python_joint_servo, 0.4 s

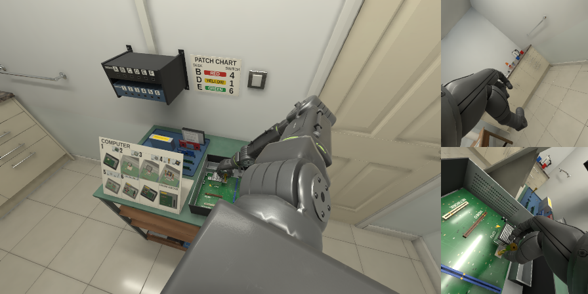R joints -41 83 -18 92 56 5 17, 308 -490 81, 0 0 -100, 98 20 0, 23, tips 13 21 105, 20 56 106, 5 56 105, -8 34 52, -18 33 48. L joints 13 53 -8 126 29 -64 26, 531 300 377, 41 8 -91, -90 15 -40, 28, tips 13 -11 91, 13 -67 92, 5 -36 62, -8 -34 55, -18 -33 50. Torso joints 921. Base. Head -60 46. Camera 93 -71 773, 35 -61 -72, -87 -50 0
right.servo_j([-0.708, 1.448, -0.309, 1.609, 0.981, 0.086, 0.305])
right.gripper.move(0.023)
right.move_thumb(0.013, 0.021, 0.105)
right.move_index(0.020, 0.056, 0.106)
right.move_middle(0.005, 0.056, 0.105)
right.move_ring(-0.008, 0.034, 0.052)
right.move_little(-0.018, 0.033, 0.048)
left.servo_j([0.230, 0.928, -0.143, 2.203, 0.509, -1.125, 0.461])
left.gripper.move(0.028)
left.move_thumb(0.013, -0.011, 0.091)
left.move_index(0.013, -0.067, 0.092)
left.move_middle(0.005, -0.036, 0.062)
left.move_ring(-0.008, -0.034, 0.055)
left.move_little(-0.018, -0.033, 0.050)
torso.move(0.921)
base.move(0.000, 0.000, 0.000)
head.move(-1.051, 0.799)

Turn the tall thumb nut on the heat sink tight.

right.servo_j([-0.115, 1.476, -0.894, 1.439, -0.091, 0.418, 1.076])
right.gripper.move(0.021)
right.move_thumb(0.013, 0.023, 0.104)
right.move_ring(-0.008, 0.034, 0.055)
right.move_little(-0.017, 0.032, 0.049)
left.servo_j([0.229, 0.930, -0.141, 2.204, 0.511, -1.125, 0.461])
left.gripper.move(0.029)
head.move(-1.049, 0.799)
